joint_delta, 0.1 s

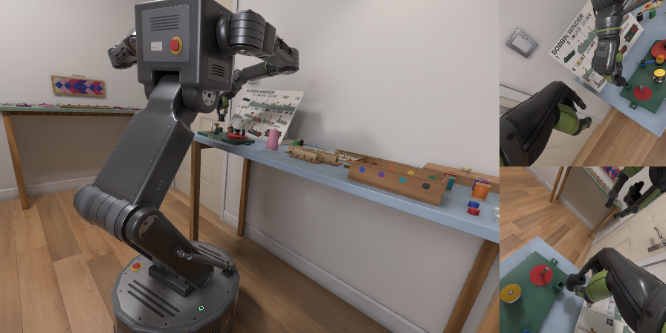R joints 87 5 -101 82 91 -42 -5, 448 152 910, 0 0 -100, 17 98 0, 11, tips 15 28 124, 16 63 126, 6 45 62, -10 42 56, -22 42 51. L joints 51 75 -39 114 89 -68 -6, 445 303 1015, 1 0 -100, -77 64 -1, 9, tips 15 -30 125, 15 -64 126, 6 -43 74, -10 -40 66, -22 -39 59. Torso joints 426. Base. Camera -595 -603 1005, 85 45 -28, 49 -87 9

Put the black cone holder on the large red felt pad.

R532505494579488500557489t501515496i502486496m500500500r499502499l500500501 L509500496499502496501499t500500500i501500500m500500500r500500500l500500500 T497 B500500500
